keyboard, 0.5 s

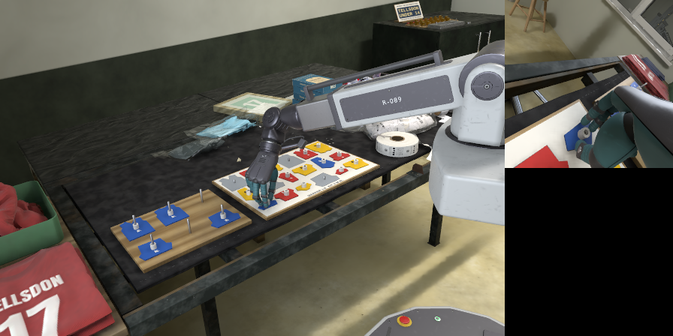R -9 633 1076, 0 100 0, -53 0 -85, 22, tips 15 30 121, 23 67 123, 6 66 122, -8 30 72, -18 31 63. Base. Camera 662, -4 44 90, 100 8 0

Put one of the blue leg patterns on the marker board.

> a31 r49 s14 z6 thumb 0 3 0 index 0 -1 0 middle 0 -4 0 ring 0 1 3 little 0 0 2
